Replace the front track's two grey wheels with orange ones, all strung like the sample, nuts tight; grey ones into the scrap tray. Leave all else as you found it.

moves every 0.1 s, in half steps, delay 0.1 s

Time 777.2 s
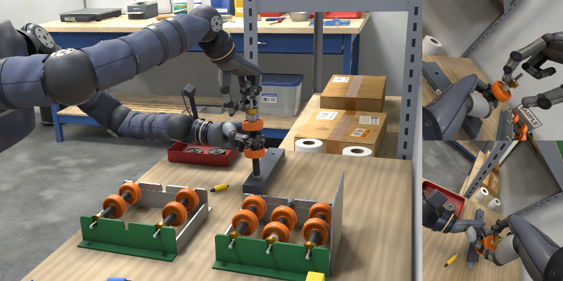C520 R513588538505599491565504576036t517523624i523571625m508577626r490540566l478539559e438551471 L520607534542507410409499458000t517456622i524447625m506450624r490458556l478459551e428620628

R544492458497494501500m498491498
R537494495498496499500m500494499
R532498551498494499500i499492499m500499500
R507500569498492499500i500498500m500501501e504488570
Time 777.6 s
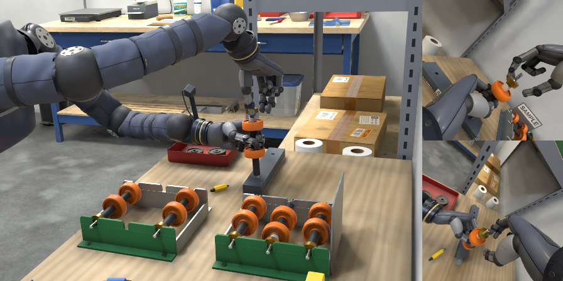C520 R524587534505599491561505579033t515523624i523572625m506570625r490540566l478539559e440551479 L520607534542507410409499458000t517456622i524447625m506451624r490458556l478459551e428620628

R471500546498492499500e501488492
R457498529498494499500e499494467
R456502540499494502500t507503501e499500487
R462500531499492502500t508505501e496506479
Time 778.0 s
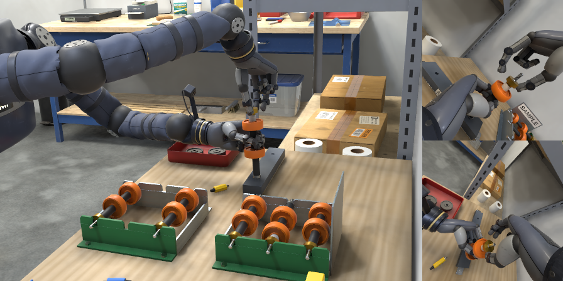C520 R520588541505599490556506582039t510518624i524571625m506571626r490540566l478539559e440549484 L520607534542507410409499458000t517456622i524447625m506451624r490458556l478459551e427620628

R467496501500492500500t506507500e499510458
R489492475500492500500t501503500
R513492475500492500500t499500500
R518494495t498499500
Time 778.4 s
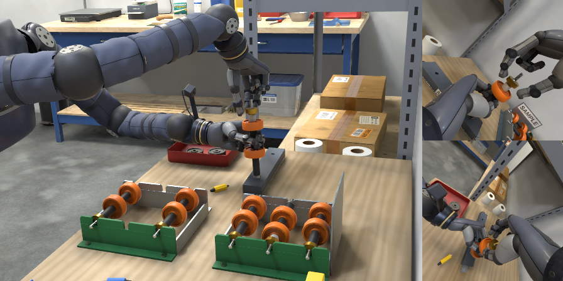C520 R517588539505599490551506586033t517523625i524571625m506571626r490540566l478539559e440551479 L520607534542506410409499458000t517456622i524447625m506451624r490458556l478459551e427620628

R505496509
hold
R493494506498500499500
R495494507
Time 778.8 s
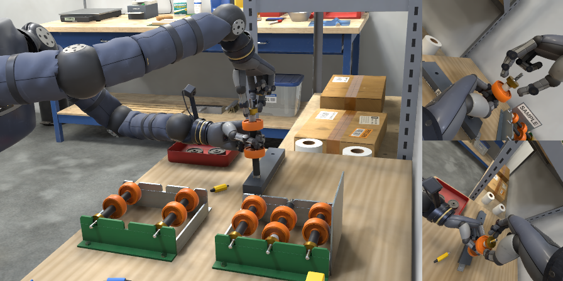C520 R519588538505599490550506587034t515523625i524571625m506571626r490540566l478539559e440551481 L520607534542506409409499458000t517456622i524447625m506451624r490458556l478459551e427620628

hold
hold
hold
R477496518
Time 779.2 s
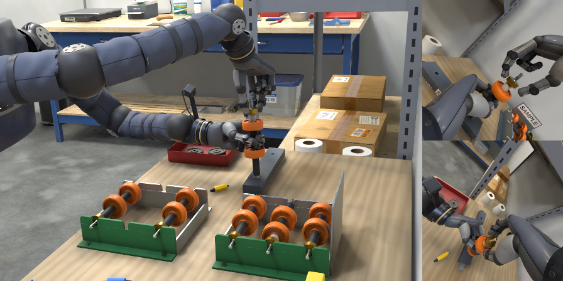C520 R519588538505599490550506587034t515522625i524571625m506571626r490540566l478539559e440551482 L520607534542506409409499458000t517456622i524447625m506451624r490458556l478459551e427620628

R460498526
R453498508
R460496487
R501492483
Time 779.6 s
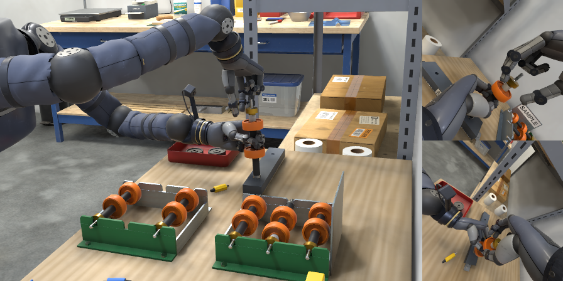C520 R512588539505599490550506587034t515522625i524571625m506571626r490540566l478539559e439551475 L520607534542506409409499458000t517456622i524447625m506451624r490458556l478459551e427620628

R541490487
R557490475m499498499
R560490458m498496498
R541496492m498493498
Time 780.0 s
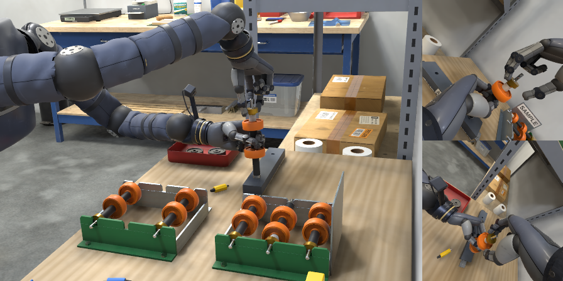C520 R520587535504599490548506587038t515522625i526577626m507574626r490540566l478539559e440552479 L520607534542506409409499458000t517456622i524447625m506450624r490458556l478459551e428620628

R524498541i498491499m499499500
R512498568i499497499
R489498550i500500499
R468498523i500501500e502504446
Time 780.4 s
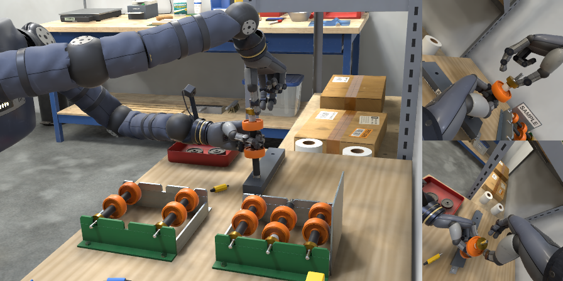C520 R525588541504599490549507587034t514521625i523570625m506571625r490540566l478539559e440550495 L520607534542506409409499458000t517456622i524447625m506450624r490458556l478459551e427620628

R457500518
R455502537t506501500
R452500525t507503499
R440496482t507507499
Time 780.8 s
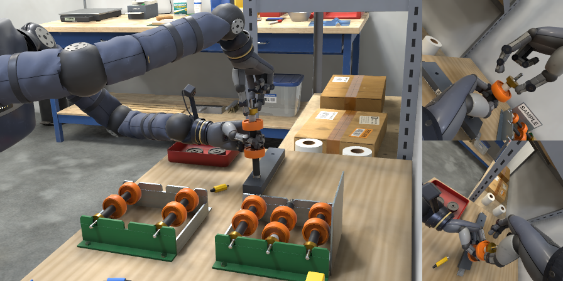C520 R517589543505599490549506587038t514518625i523571625m506571625r490540566l478539559e440551485 L520607534542506409409499458000t517456622i524447625m506451624r490458556l478459551e427620628

R466492457t501503499
R517490470t499500500
R549490478t498499500
R558490462m498495498
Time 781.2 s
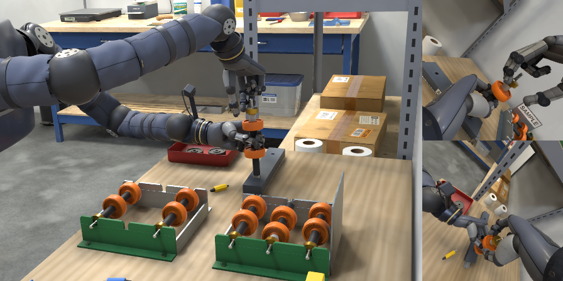C520 R515588537505599491548506587036t516523624i523571625m508577627r490540566l478539559e439552475 L520607534542506409409499458000t517456622i524447625m506450624r490458556l478459551e427620628

R539494476m499491498
R519496511i498492499m500498499
R494498543i499493499m500500501
R471498546i500498500m500501501e500498485
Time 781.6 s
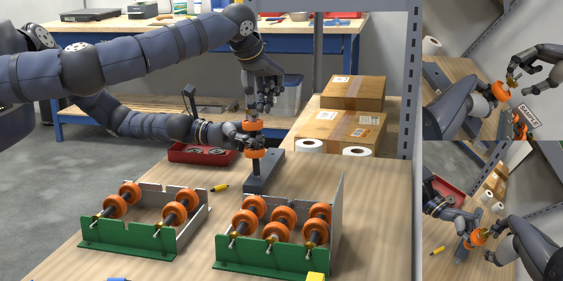C520 R523587534505599490549506587034t515522624i523571625m506570625r490540566l478539559e440551485 L520607534542506409409499458000t517456622i524447625m506450624r490458556l478459551e427620628

R468498528e497498468
R480496511i500501501
Ri500501500
hold
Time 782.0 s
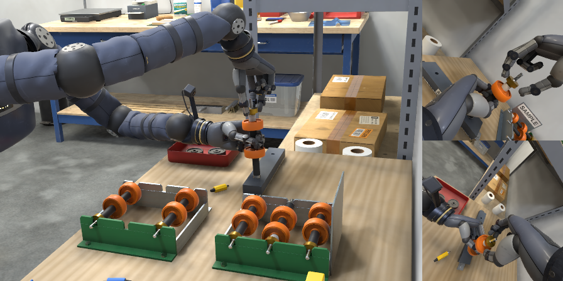C520 R519588538505599490550506587034t515522624i523571626m506571626r490540566l478539559e440551482 L520607534542506409409499458000t517456622i524447625m506451624r490458556l478459551e427620628

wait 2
Rm500499499
Rt500504500i500496500m500494499
Rm500495500
Ri500496500m500496500
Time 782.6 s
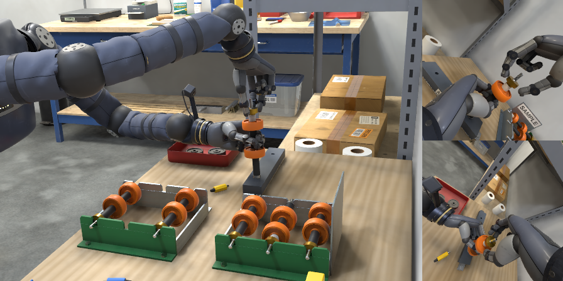C520 R519588538505599490550506587032t515523624i523570625m506569625r490540566l478539559e440551482 L520607534542506409409499458000t517456622i524447625m506451624r490458556l478459551e427620628

Rt500503500i500496500m500496500
Rt500503500i500496500m500495500
Rt500503500i500495500m500501500
Rt500499500i500499500m500499500
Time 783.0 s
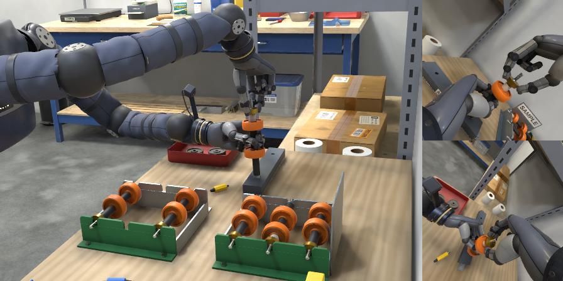C520 R519588538505599490550506587023t515527624i524565625m506564626r490540566l478539559e440551482 L520607534542506409409499458000t517456622i524447625m506451624r490458556l478459551e427620628

Rt500511497i499495498m500493497r500500499l501500499
Rt501520494i499490497m499488496r500500497l501500497
Rt501517495i499491497m499491496
R494496508499508497500t502519494i498490497m499490496r500500497l501500497
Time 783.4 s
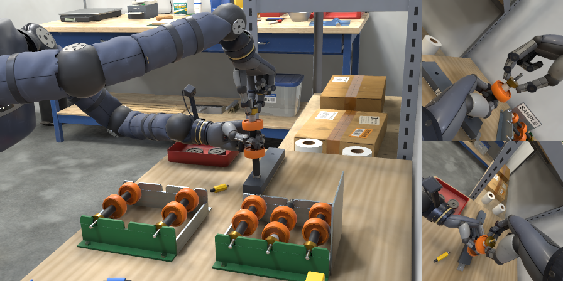C520 R519588538505599490550506587019t515529624i524564625m506563625r490540564l479539557e440551482 L520607534542506409409499458000t517456622i524447625m506451624r490458556l478459551e427620628

R493496510499518497500m500490496r500500497
R493494510502532496500t503521494i498489497m500489496r500500497l501501498
R494494508502548495500t505524492i499487496m500487495r500500497l500500498
R494494508501558494500t507527490m499486494l500500498
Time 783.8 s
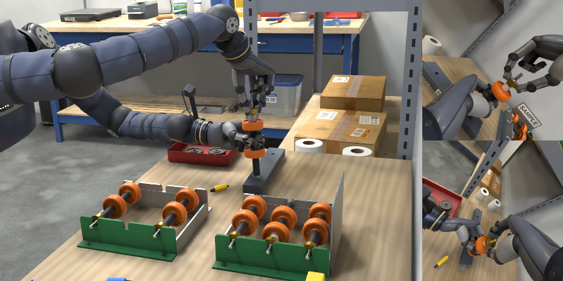C520 R519588539505599490565504576019t512529624i523563625m506564625r490540560l479540555e440550478 L520607534542506409409499458000t517456622i524447625m506451624r490458556l478459551e427620628

R494496508501566492500t508529489i498487496m499484493r500501497l500500498e495470491
R495494507503570493500t509529489m499483492l500501498e496462505
R497494503503572493500i497490496m499482492
R497494503501570492500t511528489m499481491r499501499l500501499
